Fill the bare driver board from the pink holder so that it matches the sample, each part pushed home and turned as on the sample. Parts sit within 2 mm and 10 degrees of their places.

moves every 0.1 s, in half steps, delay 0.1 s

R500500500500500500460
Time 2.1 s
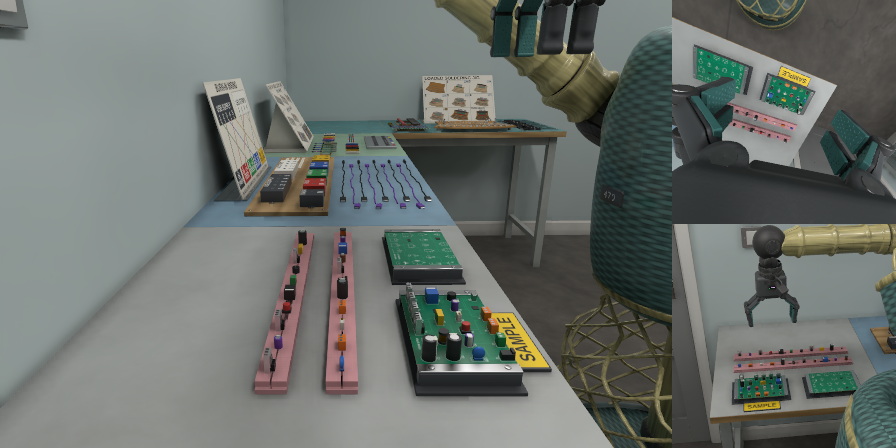C519 R554493387500600500505500400112e545448506

R496504499500500500460
R487512497500500500460
R472524493500500500460
R456536490500502500460
R442550488500502500460
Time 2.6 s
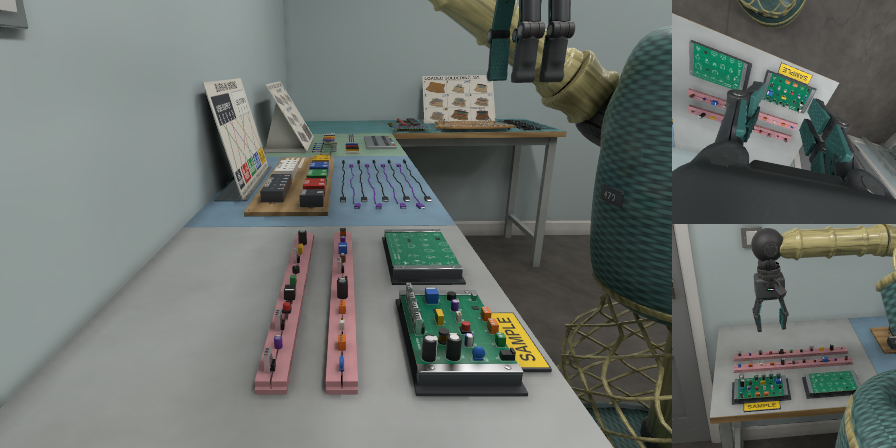C519 R548498385500600500504500400042e543451505

R429560485500502500473
R419570482
R410578480
R403584479499502502500
R399586478499504502500
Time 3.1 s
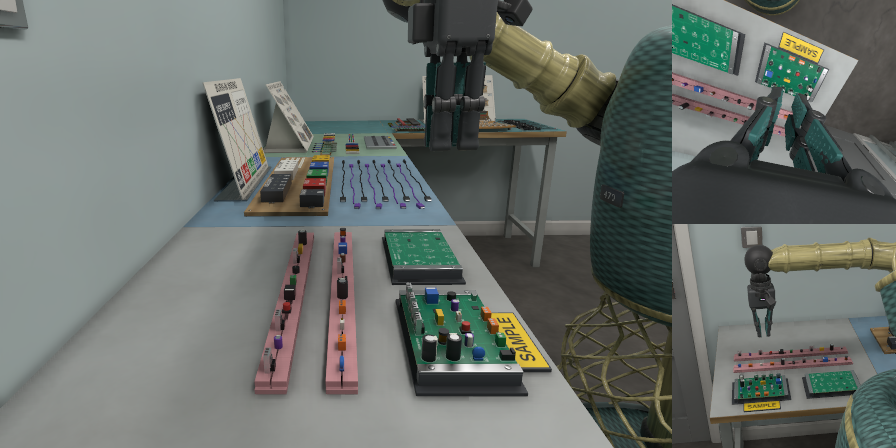C519 R525518380501600500502500400016e535464499

R397588479
R396590478500502503500
R399588478
R401584478499502502500
R407578480
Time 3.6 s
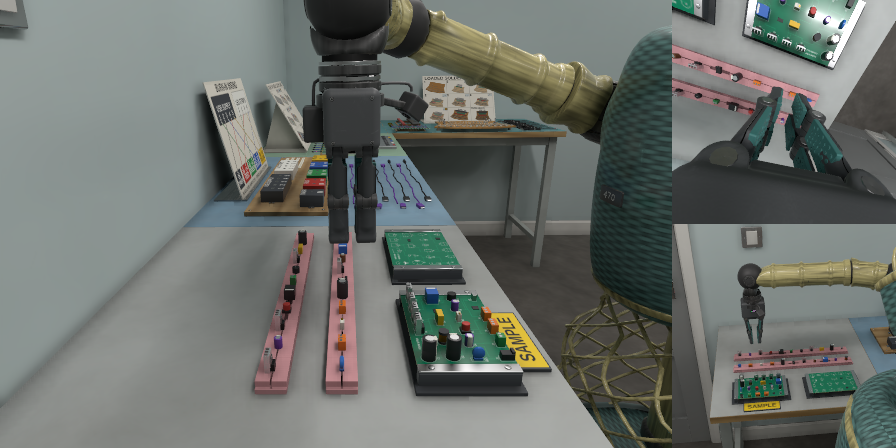C519 R497542374501600500500500400016e529481489

R416572482500502503500
R428562484500502503500
R439554486
R454544490497502503500
R470534493
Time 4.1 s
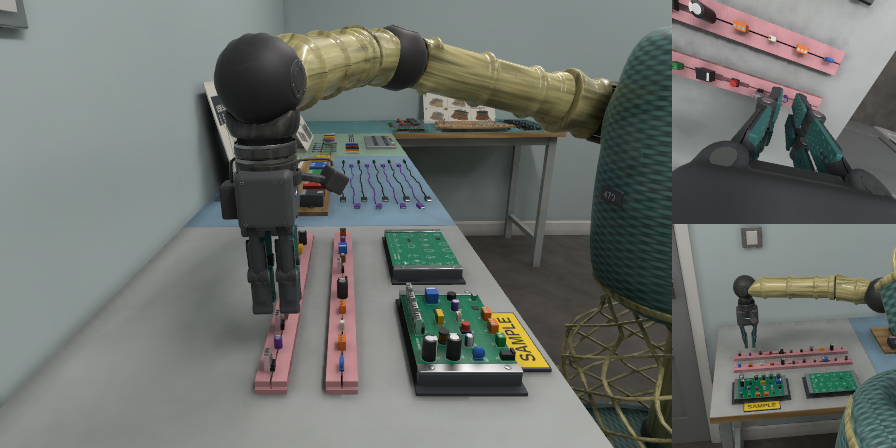C519 R478558370501600500499500400016e527494479

R484522497
R496514499
R500510500
R500506500
R500504500
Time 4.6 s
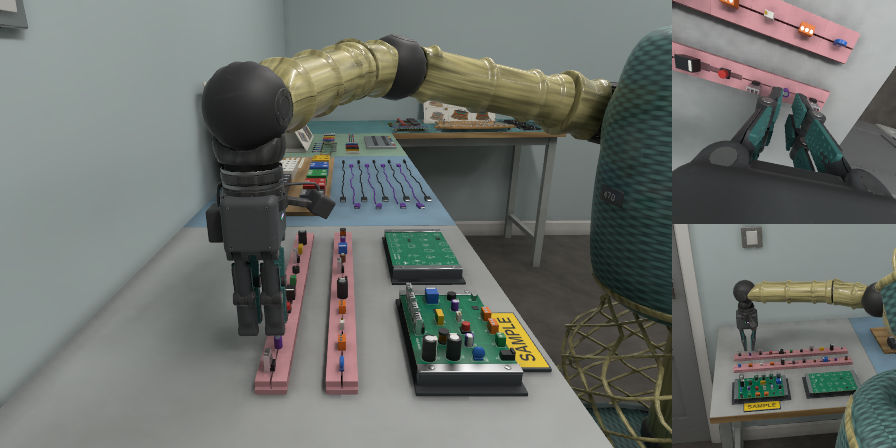C519 R476562369500600500498500400016e527497478

hold
hold
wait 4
R502506501
R500514503
R500518503
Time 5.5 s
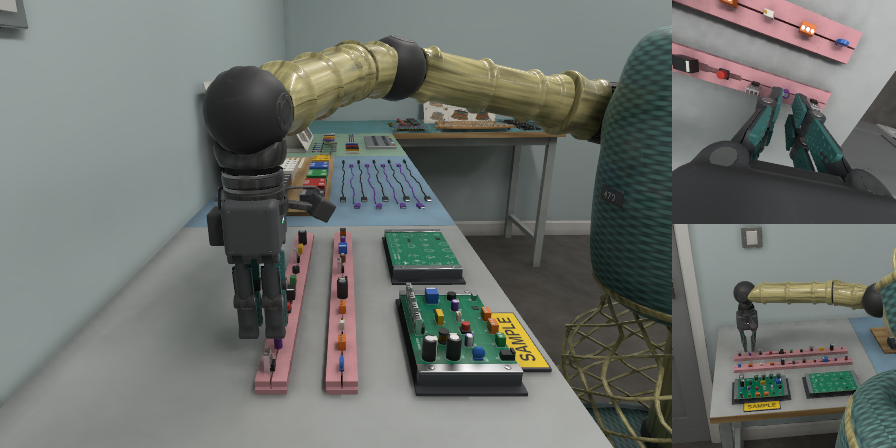C519 R476564370500600500498500400016e527498478

R502518501
R500514500
R500510500
hold
hold
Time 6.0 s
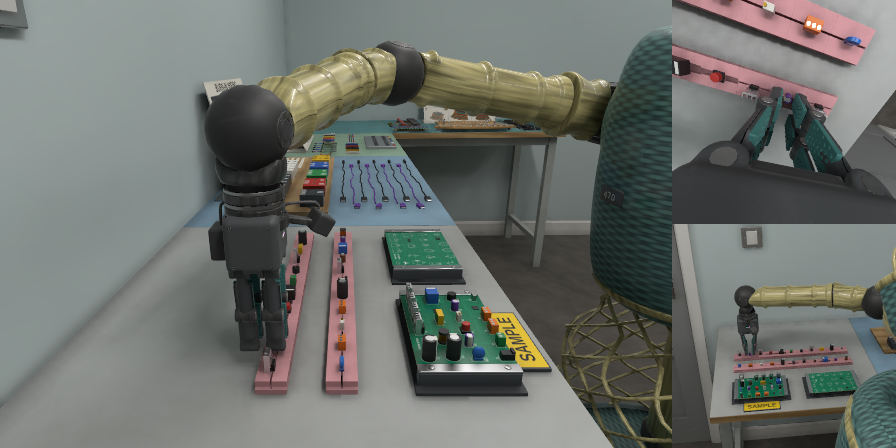C519 R476568370500600500498500400016e526499479

R500500500500500500484
hold
hold
hold
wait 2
R501488498
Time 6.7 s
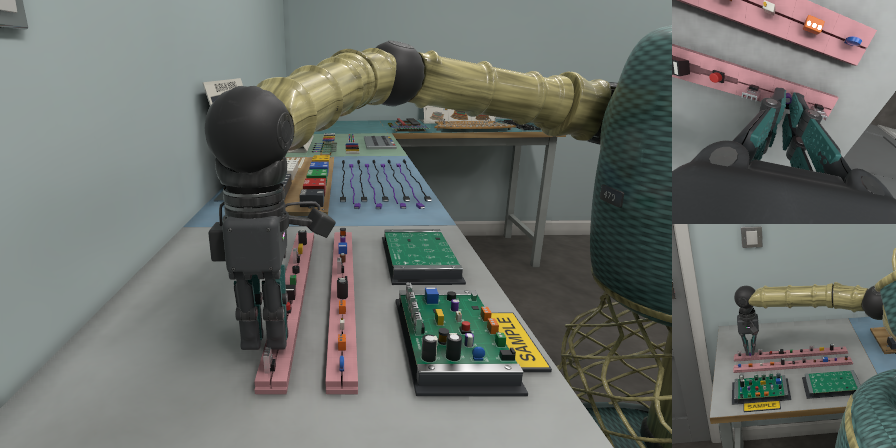C519 R476568370500600500498500400009e526500479

R503476500500504500500
R509462508500512500500
R517456517500524500500
R528460529500540500500
R539472538501554498500
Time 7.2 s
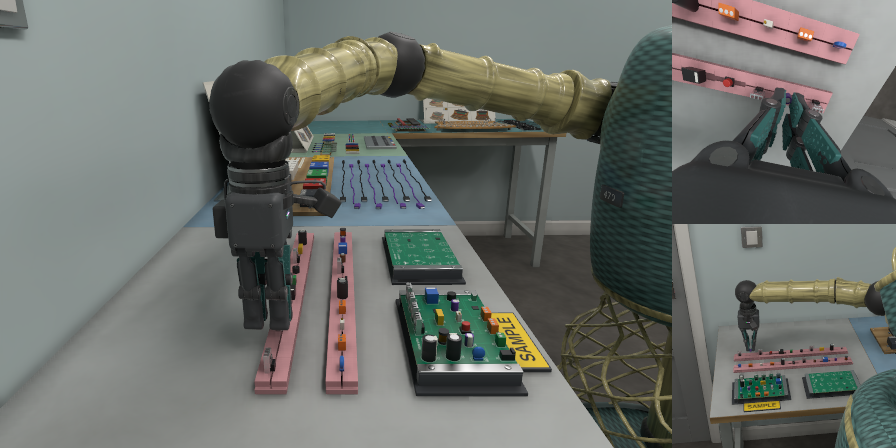C519 R479560372500600499485499401009e527492484

R547484547501566498500e505454556
R553494552501576498500
R560498556500584497500
R563500558500588497500
R564500561501590498500
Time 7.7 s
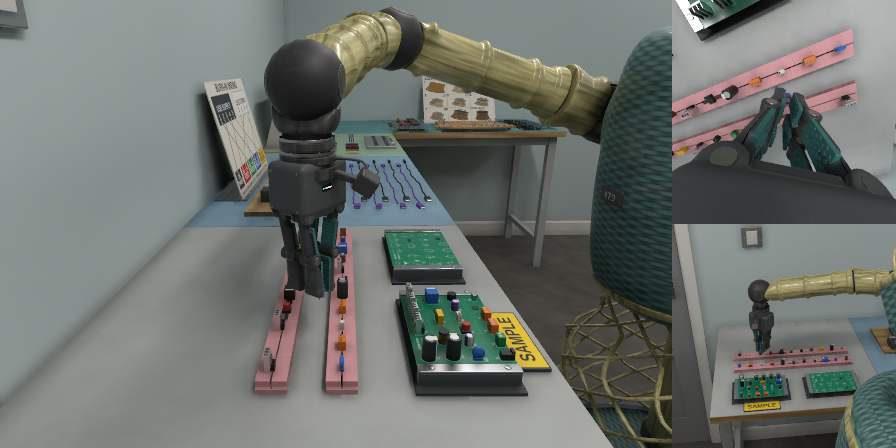C519 R493557386499600500425499433009e529480501

R564498561501590498500
R565498562500590497500
R565500562500592497500
R564500564501594498500
R567498564501594498500
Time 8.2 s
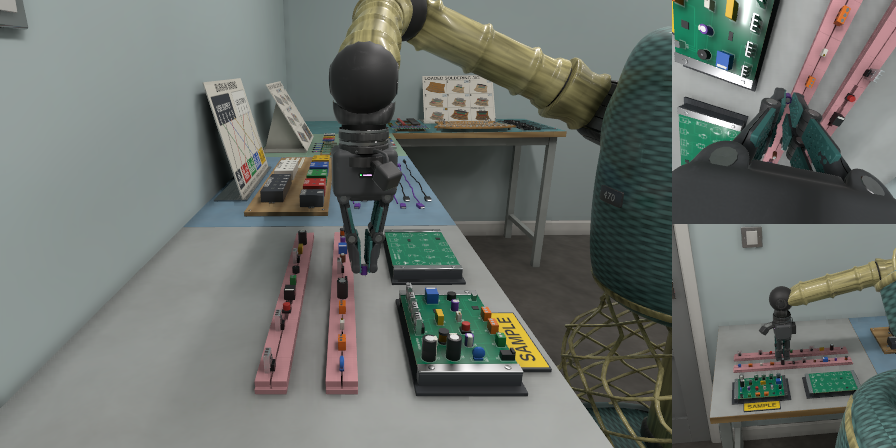C519 R511557403500600500401500513009e536465517

R568498565501596498500
R568500565501596498500
R567500564501596498500e553426534
R562498560501590498500
R557498553500580500500
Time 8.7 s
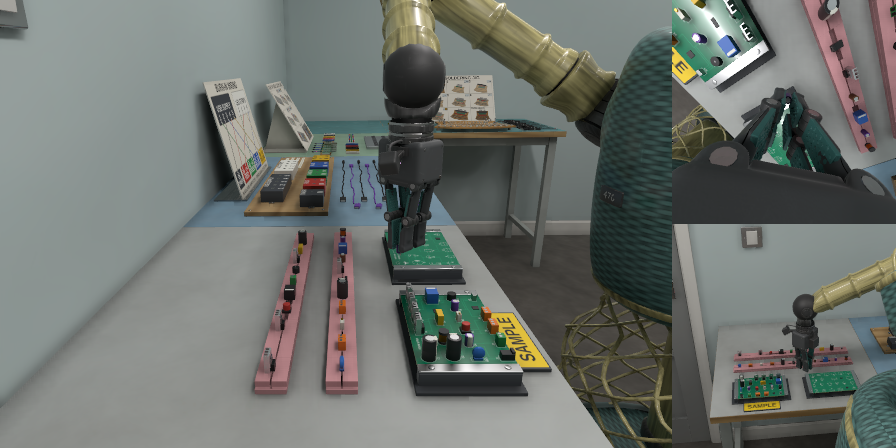C519 R529557420500600500448500586009e549446528

R548502545500568500500
R539504538501556498500
R529508527501540498500
R520514517501526498500
R508516509501514498500
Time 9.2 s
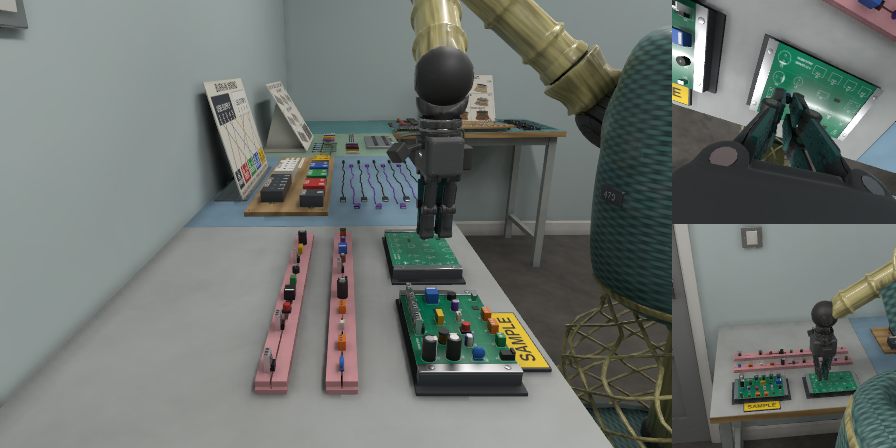C519 R540558431500600500499500600009e557436530

R503516503
R500512500
R500508500
R500504500
hold
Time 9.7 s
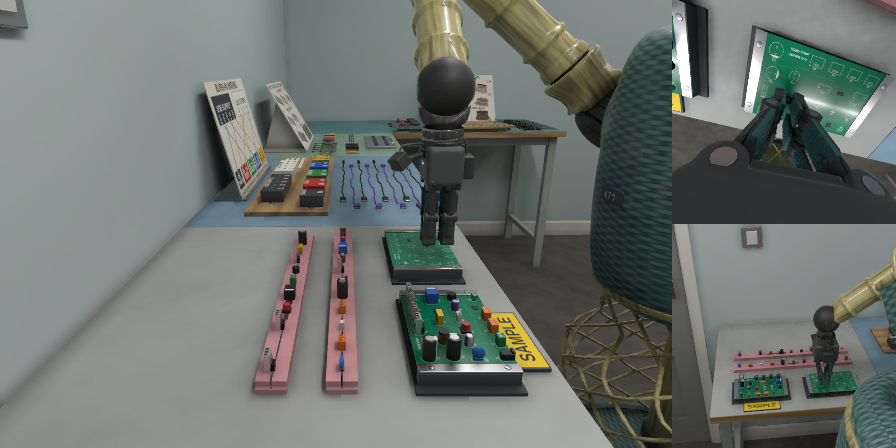C519 R541562431500600500502500600009e557437529

hold
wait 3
R501504498
R503506497
R504508495
R505508497
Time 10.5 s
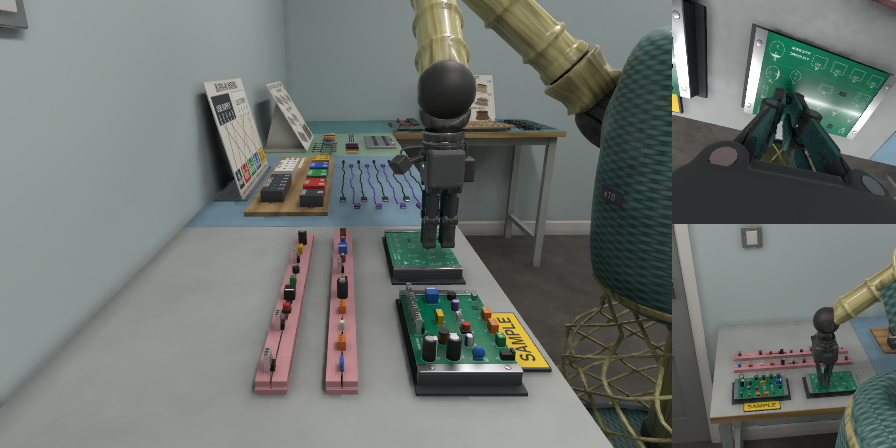C519 R541563431500600500502500600009e556437528

R504508498
R503506497
R503506497
R501506498
R500508500
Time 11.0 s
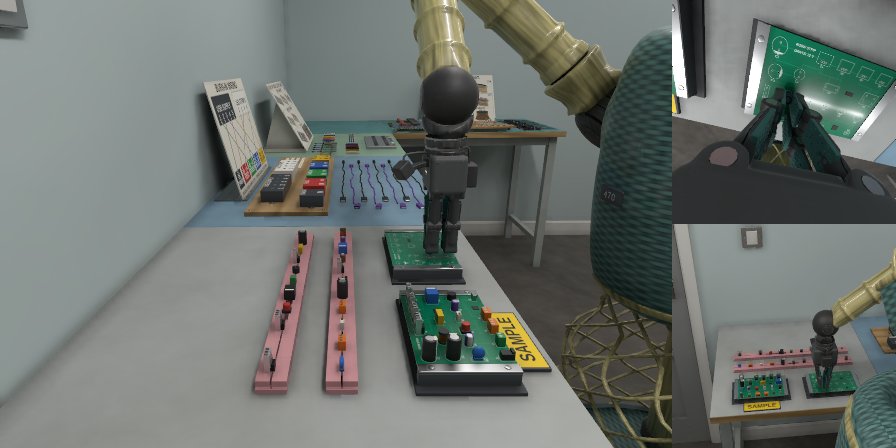C519 R542565430500600500502500600009e555438527

R500508500
R500508500
R500506500
hold
hold
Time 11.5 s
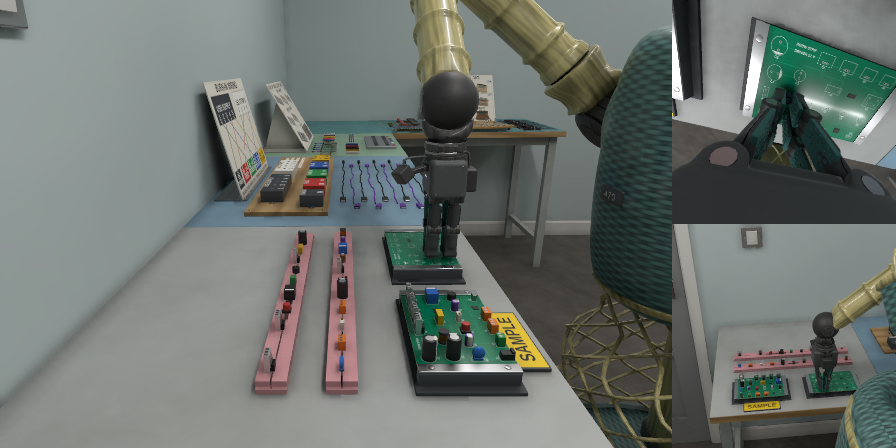C519 R542566431500600500502500600009e555438526

R500500500
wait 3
R500500500500500500510
R500502500500500500505
hold
R501502498
hold
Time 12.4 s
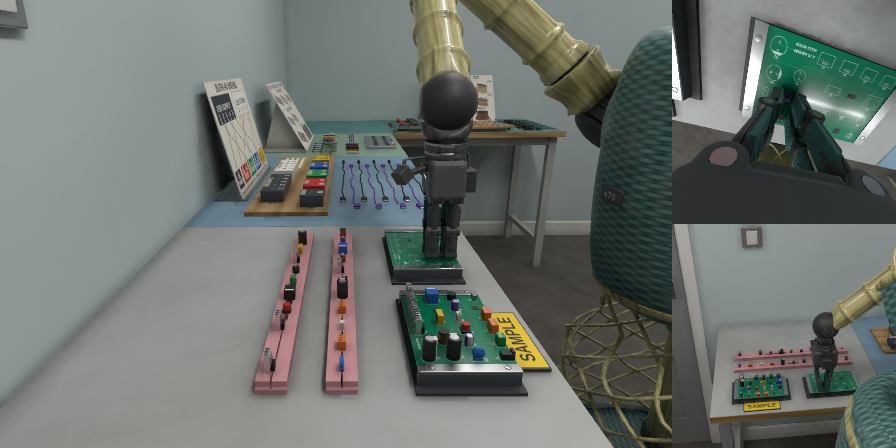C519 R542567431500600500502500600014e555438526

hold
R500498500
hold
hold
hold
R500492500
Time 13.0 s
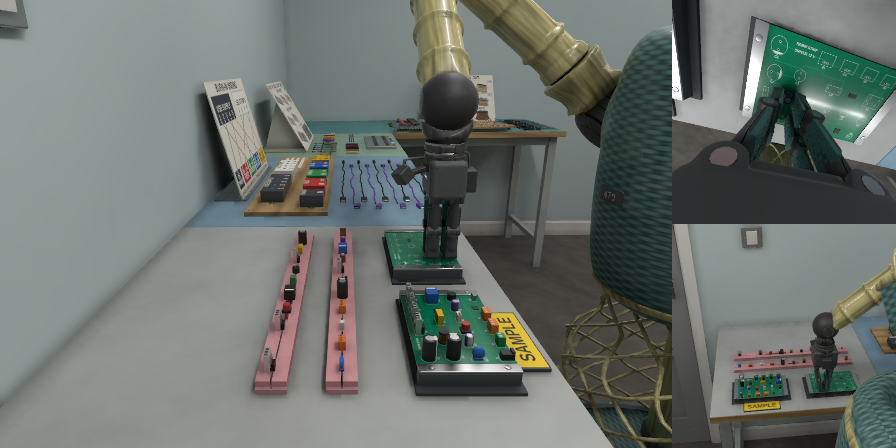C519 R542566431500600500502500600014e555438526

R500484500
R500476497
R497472495
R484474479
R469480459500500500503
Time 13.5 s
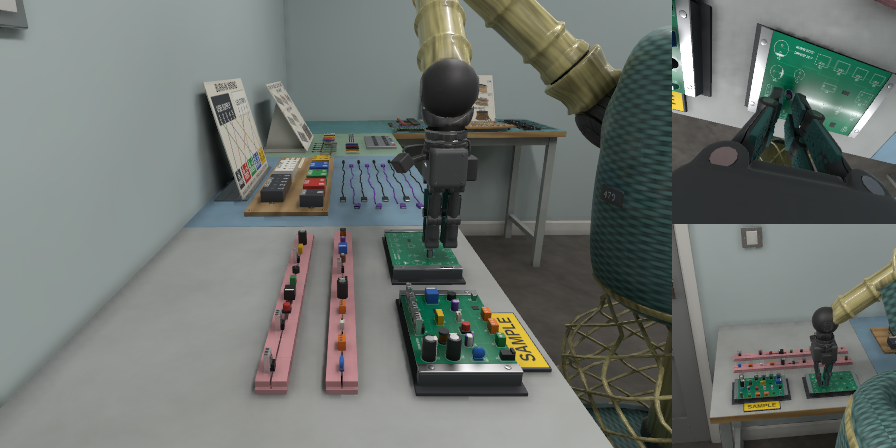C519 R540560429500600500502500600014e556437527

R450492435
R437498419
R426502404
R418500395
R418502392
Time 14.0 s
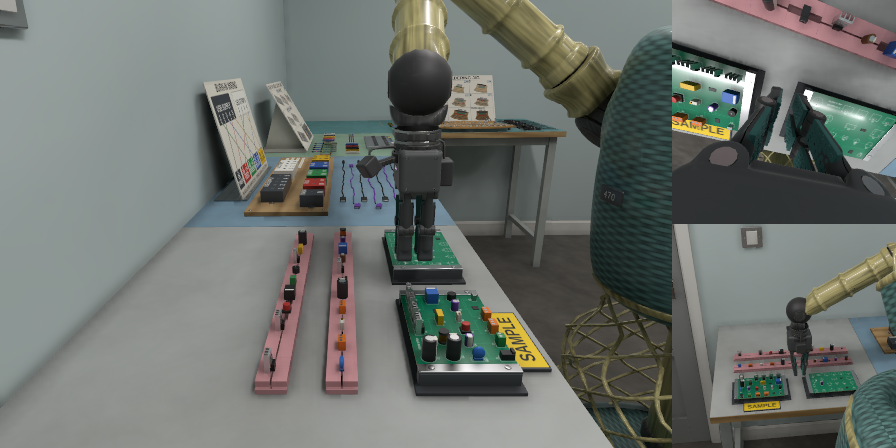C519 R523559406501600501502499600017e547445508

R421502395
R428504406
R437506419
R453512440497498503500
R470516462
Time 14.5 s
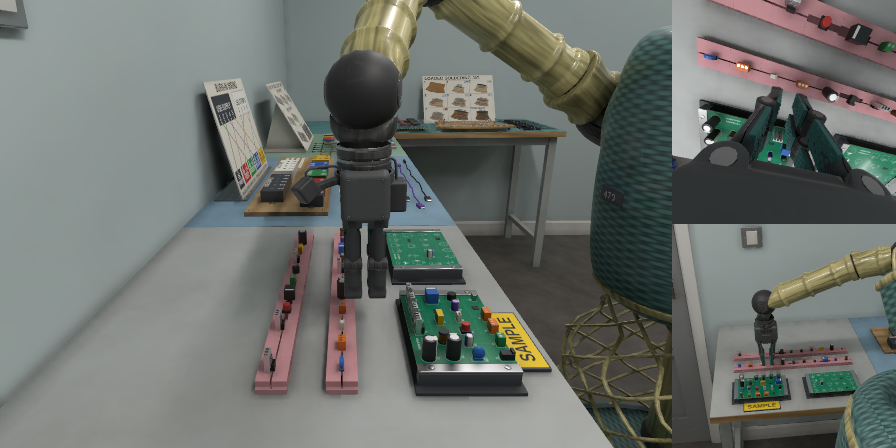C519 R505560382501600501502499600017e541457487

R484516482
R497516495
R500512500
R499508502
hold
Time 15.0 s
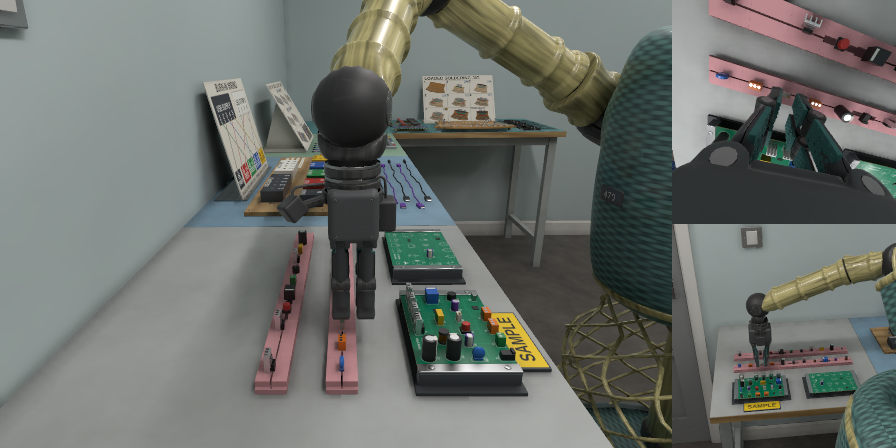C519 R503564380500600500502500600017e539460484

hold
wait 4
R504506498500502500500
R505512497500504500500
R504516498
R501514498
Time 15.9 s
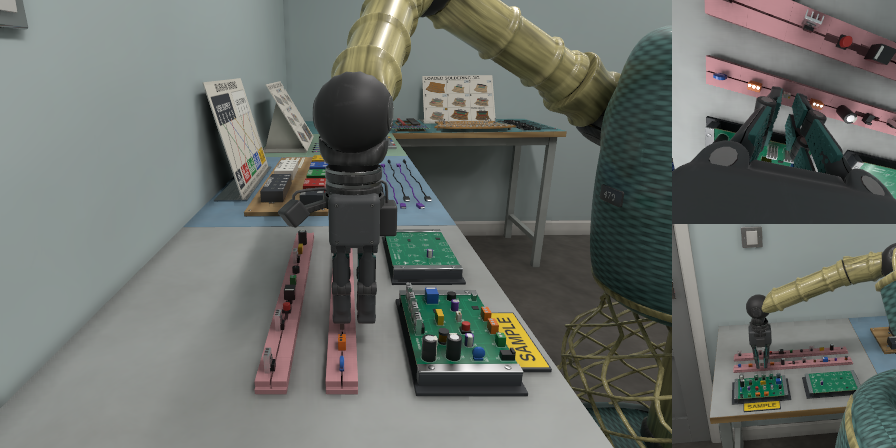C519 R503566379500600500503500600017e539461483

R500512500
R500508500
hold
hold
R500500500500500500483
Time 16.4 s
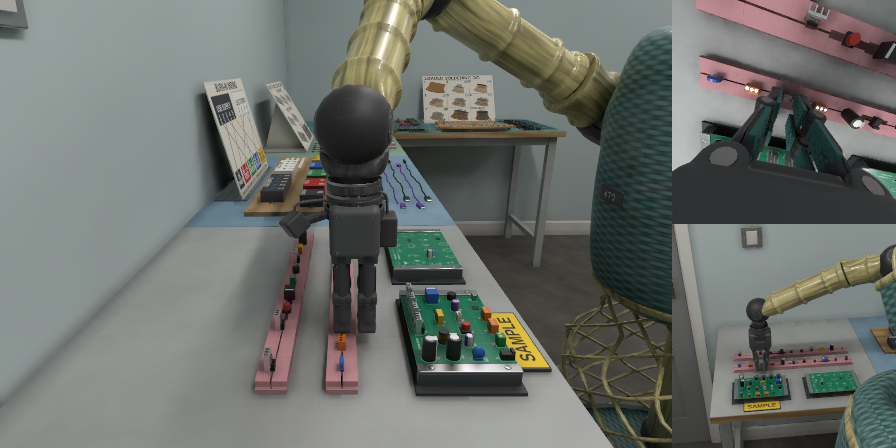C519 R503568379500600500503500600017e539462483

hold
hold
hold
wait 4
R502488501
R503476503500498500500
